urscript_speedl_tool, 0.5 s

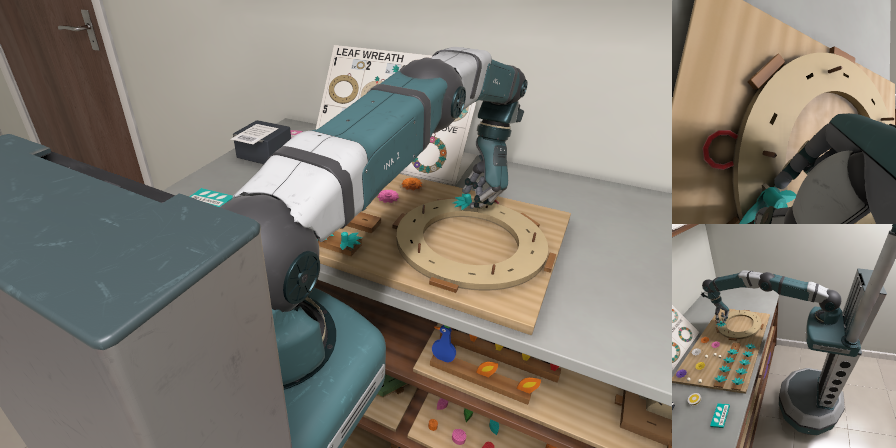R 272 536 894, -39 85 34, 24 46 -85, 13, tips 15 28 124, 15 66 125, 7 45 65. Base. Camera 595, -2 56 83, 100 3 0

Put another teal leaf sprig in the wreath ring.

speedl(in_tool([-0.038, -0.036, -0.042, 0.02, -0.08, -0.21]), a=5)
rq_move(215)
set_thumb([0.000, -0.002, 0.000])
set_index([0.002, -0.003, 0.001])
set_middle([0.000, 0.000, 0.009])
set_base([0.000, 0.000, -0.002])
